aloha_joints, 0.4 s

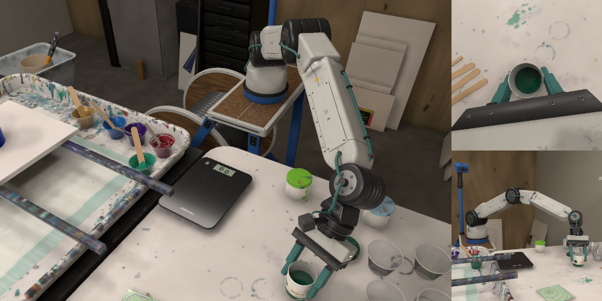R joints 54 58 52 -36 54 -107, 663 -802 40, -20 -54 -82, -94 34 0, 57. Camera 732 -1235 715, -38 67 -63, 87 49 1
[0.945, 1.012, 0.911, -0.625, 0.946, -1.864, 0.52]

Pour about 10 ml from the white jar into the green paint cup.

[0.943, 1.002, 0.891, -0.616, 0.982, -1.868, 0.40]
